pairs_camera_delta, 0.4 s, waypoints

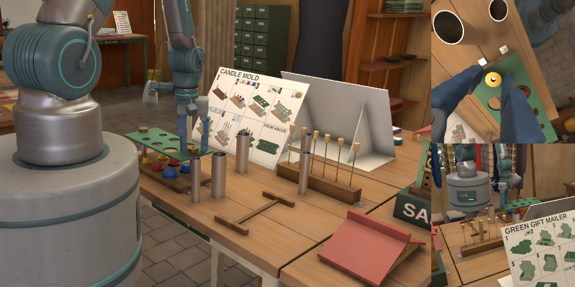R -82 13 1181, -2 94 33, -100 -4 3, 40. Base. Camera 522, 3 -94 -33

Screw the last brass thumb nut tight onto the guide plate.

position x=+7 y=+5 z=-14 rotation rx=+1.3 ry=-51.5 rz=-17.7 | base forward=+0 left=+0 turn_left=+0.0
